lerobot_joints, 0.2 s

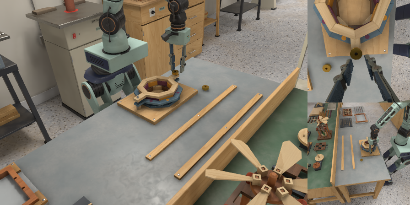R joints -29 12 -18 127 4 42 85, 381 74 102, -1 -2 -100, -97 -22 1, 35. Torso joints 359. Base. Camera 1081 -785 662, -59 58 -56, 73 68 -5
{"j1.pos": -29.1, "j2.pos": 11.6, "j3.pos": -18.1, "j4.pos": 127.1, "j5.pos": 4.1, "j6.pos": 42.4, "j7.pos": 85.3, "grip.pos": 25, "t1.pos": 359.0, "forward.pos": 0.0, "left.pos": 0.0, "turn_left.pos": 0.0}

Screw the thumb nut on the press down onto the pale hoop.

{"j1.pos": -25.4, "j2.pos": 11.1, "j3.pos": -19.5, "j4.pos": 127.8, "j5.pos": 4.7, "j6.pos": 42.1, "j7.pos": 79.8, "grip.pos": 25, "t1.pos": 359.0, "forward.pos": 0.0, "left.pos": 0.0, "turn_left.pos": 0.0}
